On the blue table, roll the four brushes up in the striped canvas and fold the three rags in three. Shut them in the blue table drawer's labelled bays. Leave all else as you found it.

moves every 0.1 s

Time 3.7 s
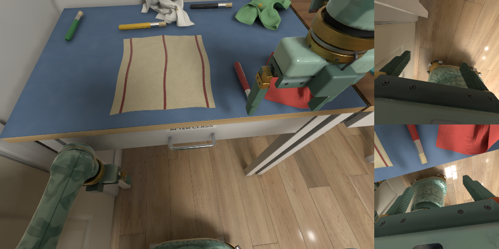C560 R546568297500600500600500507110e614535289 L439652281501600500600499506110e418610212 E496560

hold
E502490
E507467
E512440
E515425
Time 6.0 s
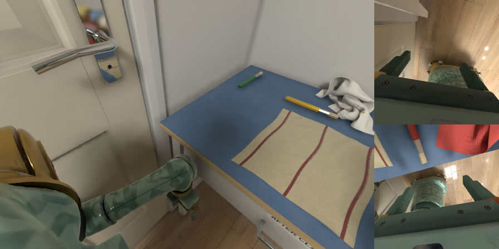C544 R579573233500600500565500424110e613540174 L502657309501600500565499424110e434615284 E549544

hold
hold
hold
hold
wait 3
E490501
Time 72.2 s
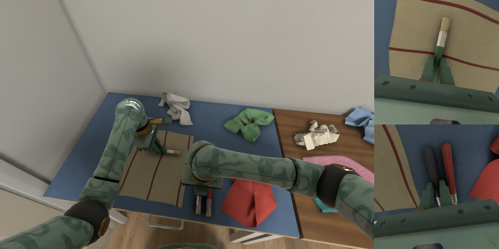C552 R513649296500600500599500487014e583596281 L476649333527596495483500402014e446609266 E500552

L500501500
L499502500
hold
L500502499500499500500
hold
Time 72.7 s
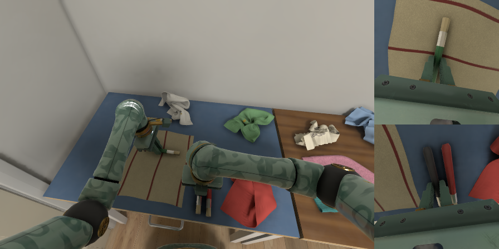C552 R513649296500600500599500487014e583596281 L476650333527596495483500401014e445609266 E500552

L500502500
L500500500
hold
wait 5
R500501500
hold
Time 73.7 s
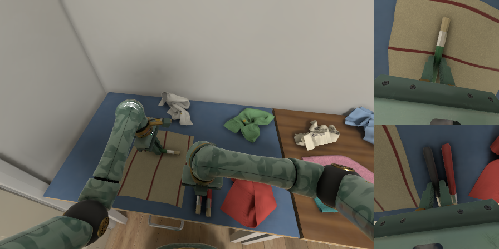C552 R513650296500600500599500488014e583596281 L476650333527596495483500401014e445609266 E500552

R500502500
hold
R500502499
R500502499
R500502500
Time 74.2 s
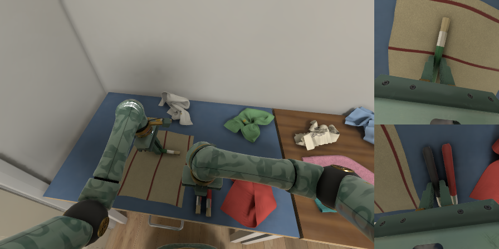C552 R513651296500600500599500487014e583596281 L476650333527596495483500401014e445609266 E500552

R500499500
R500499500500500500497
hold
hold
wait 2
R500500499500500500506 L500500500500500500510
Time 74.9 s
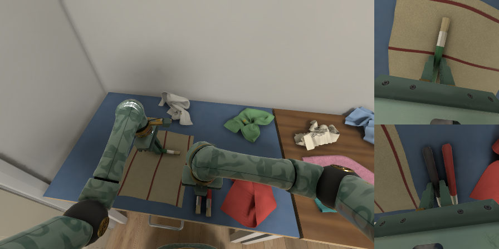C552 R513650296500600500599500487014e583596281 L476650333527596495483500401014e445609266 E500552

hold
hold
hold
hold
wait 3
R500497500 L499496500
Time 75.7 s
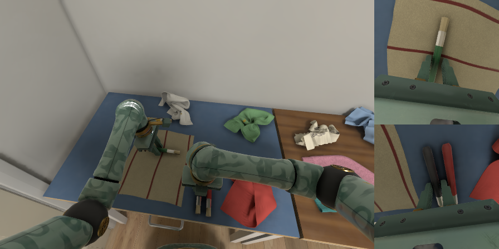C552 R513651296500600500599500487020e583596281 L476650334527596495483500401024e445609266 E500552

R500493500 L498491500
R500489500500499500500 L496486500
R500488499 L495483500
R501489499 L496485501500501500500
R500492500 L497489501
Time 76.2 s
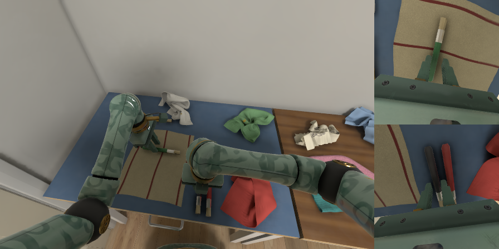C552 R513646296500600500599500488020e584594283 L474643334527596495483500401024e446609267 E500552

R500495500
L500498500
hold
hold
R500500500499500500540
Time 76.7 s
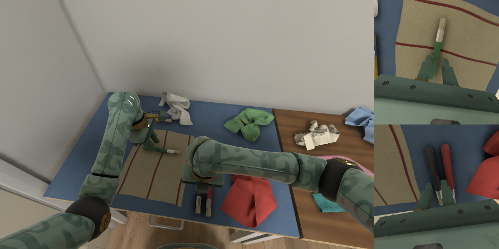C552 R513644296500600500599500488020e584593284 L474642334527596495482500402024e446608268 E500552

R500500500499500500540
R500500499500500500540
hold
hold
R503500499
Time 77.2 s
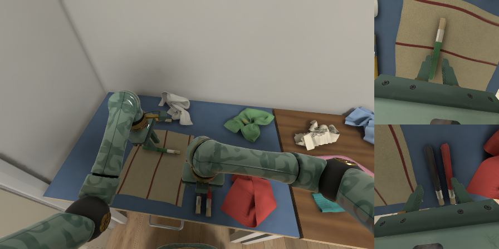C552 R513645296500600500599500488062e584593284 L474642334527596495482500402024e446608268 E500552

R506501499
R508503498
R509506498
R506510498
R502513499
